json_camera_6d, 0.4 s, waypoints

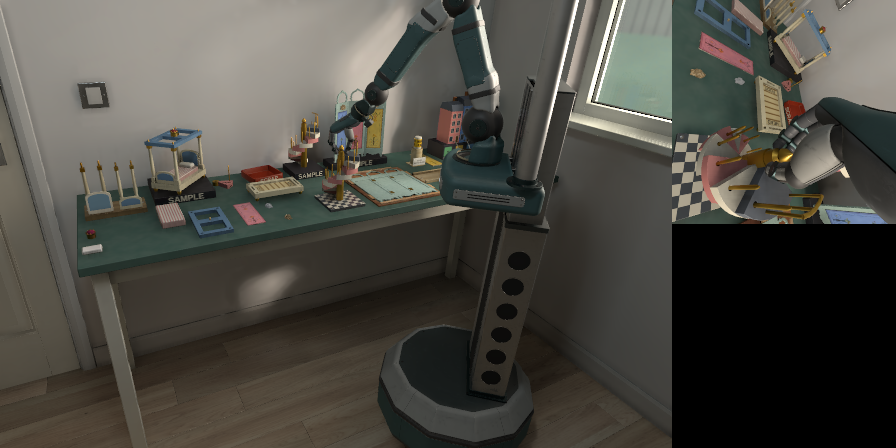R 18 -254 1593, 2 79 62, -97 -13 20, 15, tips 15 31 124, 21 62 125, 4 60 125. Base. Camera 1479, 3 -89 -45
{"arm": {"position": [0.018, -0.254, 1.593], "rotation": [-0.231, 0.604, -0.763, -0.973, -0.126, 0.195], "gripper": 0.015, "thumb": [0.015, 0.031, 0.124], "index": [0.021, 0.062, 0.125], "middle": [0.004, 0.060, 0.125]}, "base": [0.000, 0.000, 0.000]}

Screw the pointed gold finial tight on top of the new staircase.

{"arm": {"position": [0.019, -0.254, 1.593], "rotation": [-0.315, 0.541, -0.780, -0.949, -0.165, 0.268], "gripper": 0.000, "thumb": [0.018, 0.056, 0.116], "index": [0.020, 0.046, 0.120], "middle": [0.004, 0.053, 0.122]}, "base": [0.000, 0.000, -0.001]}
